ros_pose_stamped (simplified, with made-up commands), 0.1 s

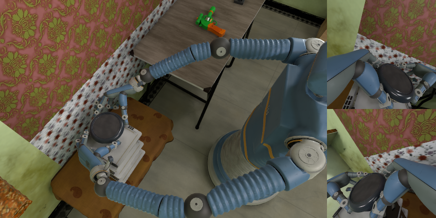R 936 248 384, -4 83 -56, 100 6 2, 154, tips 27 -18 196, 42 161 201, 11 168 200, -18 65 107. L 927 384 383, 6 -83 -56, -100 -6 -2, 154, tips 27 17 196, 41 -166 199, 11 -168 199, -18 -64 106. Camera 460 731 1587, 15 -46 -87, -94 -33 1
right_pose: {position: {x: 0.9358, y: 0.2483, z: 0.3844}, orientation: {x: -0.603, y: -0.645, z: -0.327, w: 0.337}}
right_gripper: {position: 0.1536}
right_thumb: {thumb_x: 0.0265, thumb_y: -0.0180, thumb_z: 0.1959}
right_index: {index_x: 0.0417, index_y: 0.1610, index_z: 0.2006}
right_middle: {middle_x: 0.0115, middle_y: 0.1677, middle_z: 0.1999}
right_ring: {ring_x: -0.0184, ring_y: 0.0647, ring_z: 0.1067}
left_pose: {position: {x: 0.9272, y: 0.3837, z: 0.3832}, orientation: {x: 0.640, y: -0.608, z: 0.349, w: 0.315}}
left_gripper: {position: 0.1536}
left_thumb: {thumb_x: 0.0270, thumb_y: 0.0174, thumb_z: 0.1964}
left_index: {index_x: 0.0415, index_y: -0.1665, index_z: 0.1989}
left_middle: {middle_x: 0.0112, middle_y: -0.1678, middle_z: 0.1993}
left_ring: {ring_x: -0.0183, ring_y: -0.0644, ring_z: 0.1063}

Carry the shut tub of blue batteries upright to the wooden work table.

right_pose: {position: {x: 0.9357, y: 0.2487, z: 0.3845}, orientation: {x: -0.603, y: -0.645, z: -0.327, w: 0.337}}
right_thumb: {thumb_x: 0.0266, thumb_y: -0.0134, thumb_z: 0.1973}
right_index: {index_x: 0.0419, index_y: 0.1640, index_z: 0.1990}
right_middle: {middle_x: 0.0115, middle_y: 0.1653, middle_z: 0.1999}
right_ring: {ring_x: -0.0184, ring_y: 0.0647, ring_z: 0.1068}
left_pose: {position: {x: 0.9271, y: 0.3840, z: 0.3831}, orientation: {x: 0.640, y: -0.608, z: 0.349, w: 0.315}}
left_thumb: {thumb_x: 0.0265, thumb_y: 0.0119, thumb_z: 0.1975}
left_index: {index_x: 0.0415, index_y: -0.1646, index_z: 0.1994}
left_middle: {middle_x: 0.0112, middle_y: -0.1649, middle_z: 0.1993}
left_ring: {ring_x: -0.0183, ring_y: -0.0644, ring_z: 0.1055}
